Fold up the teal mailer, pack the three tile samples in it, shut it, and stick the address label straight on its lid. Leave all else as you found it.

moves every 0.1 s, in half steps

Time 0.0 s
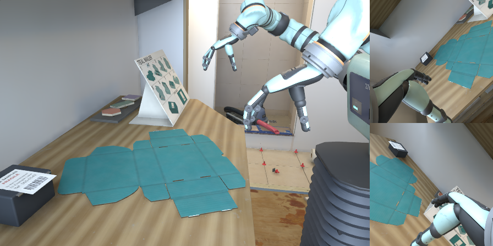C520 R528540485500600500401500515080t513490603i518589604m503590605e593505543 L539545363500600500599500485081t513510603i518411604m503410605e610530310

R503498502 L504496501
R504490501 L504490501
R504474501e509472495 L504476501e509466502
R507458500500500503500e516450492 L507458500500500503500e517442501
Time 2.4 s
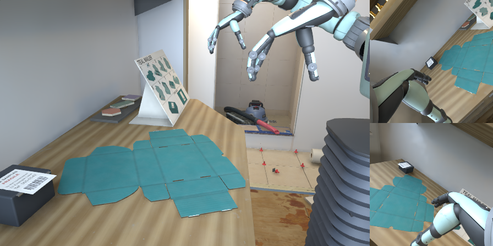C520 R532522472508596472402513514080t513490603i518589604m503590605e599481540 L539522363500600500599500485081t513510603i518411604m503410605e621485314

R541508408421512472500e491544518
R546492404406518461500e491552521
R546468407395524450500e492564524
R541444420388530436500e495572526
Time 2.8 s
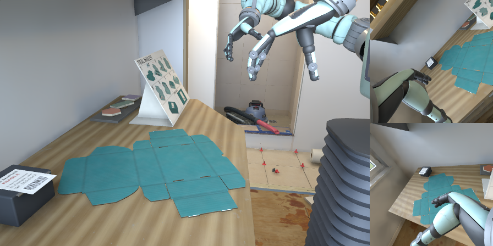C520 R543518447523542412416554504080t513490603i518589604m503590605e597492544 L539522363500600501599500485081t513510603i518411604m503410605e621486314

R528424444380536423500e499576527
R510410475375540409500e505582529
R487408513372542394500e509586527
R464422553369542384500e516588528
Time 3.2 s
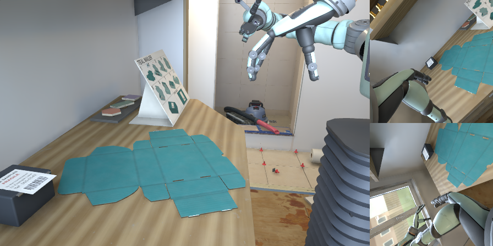C520 R541496444486448416466582455080t513490603i518589604m503590605e598507550 L539522363500600501599500485081t513510603i518411604m503410605e621485314

R446450590369540379500
R436490620368540373500
R436536635369538372500
R450578638373540377500
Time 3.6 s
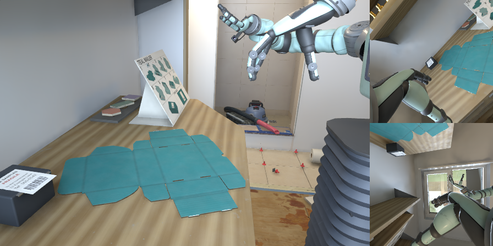C520 R526496468418445482500531405080t513490603i518589604m503590605e605524556 L539522363500600501599500485081t513510603i518411604m503410605e621485314

R472614632379542382500
R500640618385544387500e551566519
R529648600395548394500e552556517
R554646584407550401500e551554512
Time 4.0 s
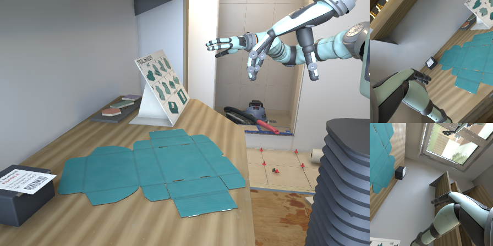C520 R525532498415546525455458421080t513490603i518589604m503590605e616539560 L539522363500600501599500485081t513510603i518411604m503410605e621486314

R574638567421550409500e553548510
R587622551434548419500e550540508
R591604540446546429500e546532505
R591584530458542437500e542524505
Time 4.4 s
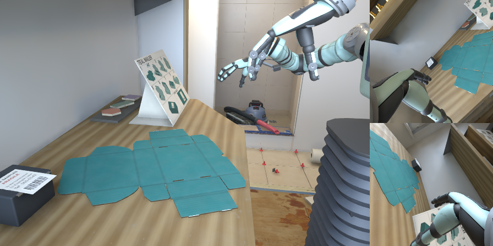C520 R545559508464592513412471464080t513490603i518589604m503590605e628548563 L539522363500600501599500485081t513510603i518411604m503410605e621485314

R586564523469536446500e535518504
R574550519477528455500e529516502
R560534514484522465500e522510501
R544522509490516474500e514504501
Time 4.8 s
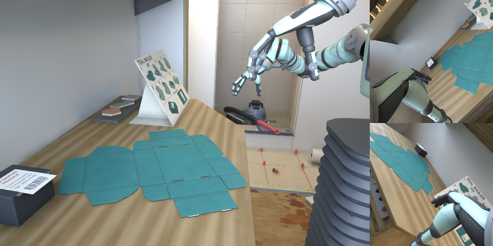C520 R560569511493600502402493484080t513490603i518589604m503590605e635552563 L539522363500600500599500485081t513510603i518411604m503410605e621485314

R528512506495510484500e507502500
R513504503
hold
hold
hold
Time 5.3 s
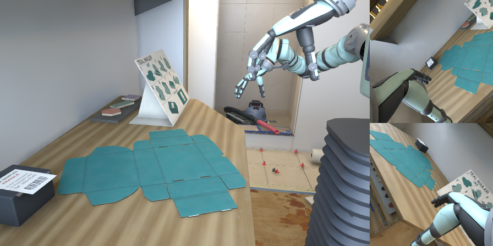C520 R563571511500600500401500488080t513490603i518589604m503590605e636552564 L539522363500600500599500485081t513510603i518411604m503410605e621485314

hold
R504496501
R504494501
hold
hold
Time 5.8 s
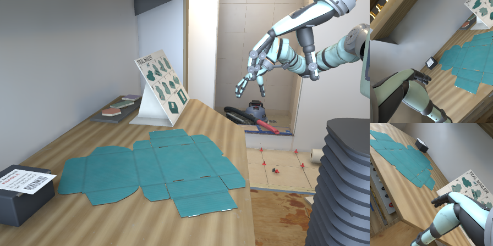C520 R564571512500600500401500488080t513490603i518589604m503590605e637552564 L539522363500600500599500485081t513510603i518411604m503410605e622485314

hold
L502500497
L497506488503496500500
L490520474507488498500
L482540461510484497500e486558479
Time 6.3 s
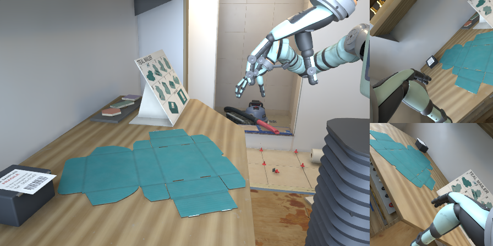C520 R564571512500600500401500488080t513490603i518589604m503590605e637552564 L538524361500600502599500488081t513510603i518411604m503410605e621488313

L476562456511480496500e477588475
L470584464512478491500e467602480
L463606482511478489500e455620490
L461622511510480487500e441632508
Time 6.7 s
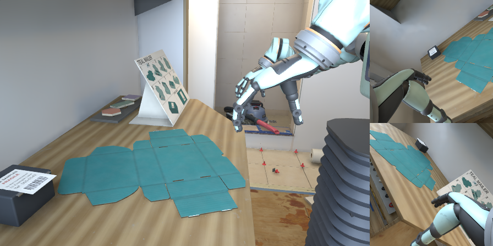C520 R563571511500600500401500488080t513490603i518589604m503590605e636552564 L531543353506599513600494505081t513510603i518411604m503410605e614511309

L460634545505484486500e428636531
L463632580500492487500e421630553
L469620612496498489500e418618573
L479602633492502494500e422602589
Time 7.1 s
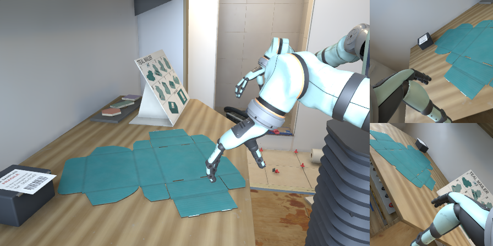C520 R563571511500600500401500488080t513490603i518589604m503590605e636552564 L523569365515598516598483512081t513510603i518411604m503410605e597539319

L486580643488506499500e427584598
L495556640488510503500e439564599
L502536625490510507500e452546589
L504520599491508508500e465530572
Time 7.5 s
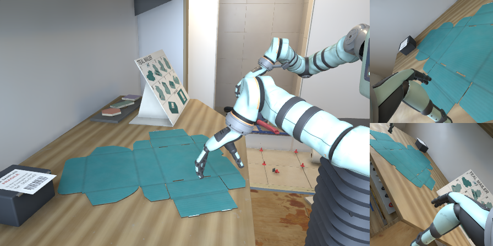C520 R563571512500600500401500488080t513490603i518589604m503590605e637552564 L520587398516598506598483508081t513510603i518411604m503410605e583553340

L505510562491508508500e479518550
L502500524492506507500e492508524
L501496506
hold
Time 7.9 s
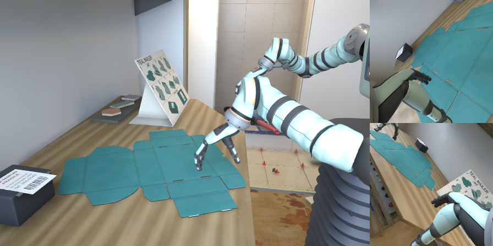C520 R564571512500600500401500488080t513490603i518589604m503590605e637552564 L520588406512599500599488504081t513510603i518411604m503410605e580555346

hold
hold
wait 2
L504494498
hold
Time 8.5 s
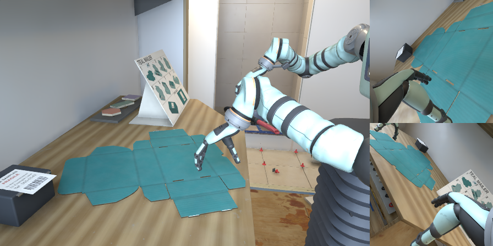C520 R564571512500600500401500488080t513490603i518589604m503590605e637552564 L520588406512599500599488504081t513510603i518411604m503410605e580555346

L502496497
hold
hold
hold
Lm500503500
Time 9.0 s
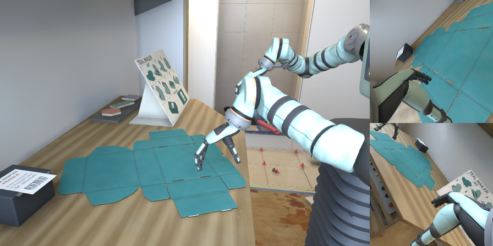C520 R563571512500600500401500488080t513490603i518589604m503590605e637552564 L520588406512599500599488504081t513510603i518411604m503411605e580555346

Li498500500m500520498
Li496500500m500543484
Li496500500m501547463
Li497500500m502529463
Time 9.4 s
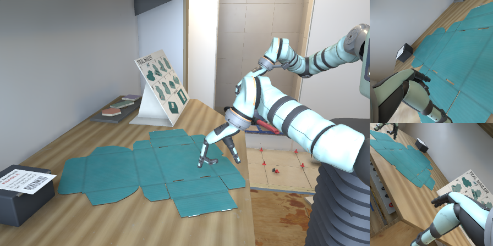C520 R564571512500600500401500488080t513490603i518589604m503590605e637552564 L520588406512599500599488504063t513510603i514411604m504459580e580555346

Lm501511477
hold
Lm500501495
hold
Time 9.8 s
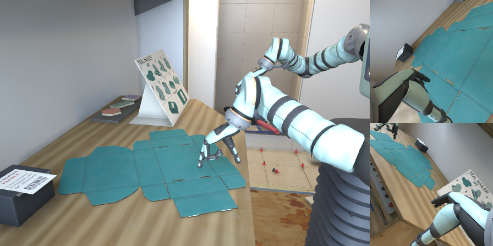C520 R564571512500600500401500488080t513490603i518589604m503590605e637552564 L520588406512599500599488504061t513511603i513411604m505463564e580555346

Rm500497500
Ri498500500m500480498
Ri496500500m500457484
Ri496500500m501453463
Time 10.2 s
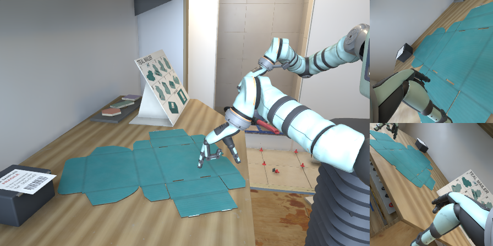C520 R564571512500600500401500488070t513490603i515589604m503557597e637552564 L520588406512599500599488504061t513511603i513411604m505463562e580555346

Ri497500500m502470463
Rm501489477
Rm501498492
Rm500499495
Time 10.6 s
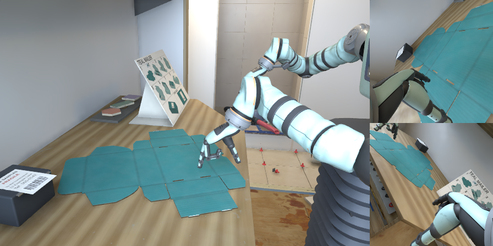C520 R564571512500600500401500488060t513489603i513589604m505537566e637552564 L520588406512599500599488504061t513511603i513411604m505463562e580555346

hold
B506504501
Rm500500499 B517513503
B528522505
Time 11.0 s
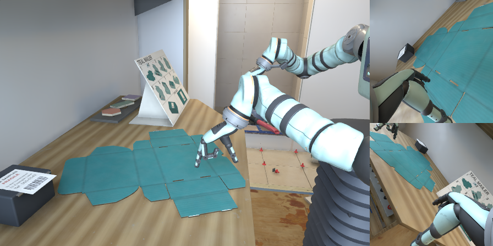C520 R559571509499600500401499487060t513489603i513589604m505536562e632552562 L516587403512599500599488505061t513511603i513411604m505463562e577555344

B536528506
B540531507
B539529507
B531524506
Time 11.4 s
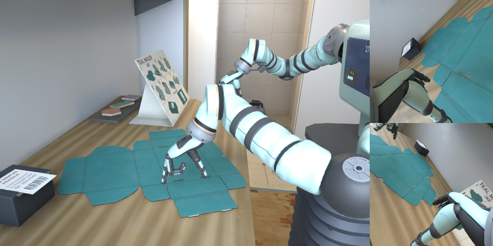C520 R536571495501600501401501485060t513489603i513589604m505537562e611552551 L496589388513599501599487507061t513511603i513411604m505463562e560555332

R515494507 B520515503
hold
hold
hold
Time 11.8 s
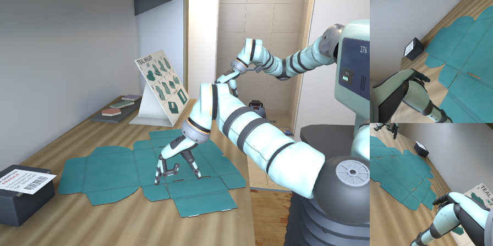C520 R535571494500600500401500485060t513489603i513589604m505537562e606552548 L494587387512599501599488507061t513511603i513411604m505463562e555555328

hold
hold
hold
hold
